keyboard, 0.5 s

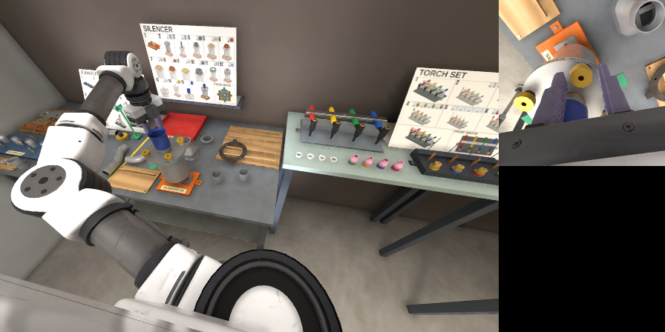R -339 389 507, -1 100 0, 46 1 89, 35. Base. Head 11 49. Camera 609, 0 75 66, 100 0 0

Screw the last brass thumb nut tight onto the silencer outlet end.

> a2 r3 w2 i1 q62
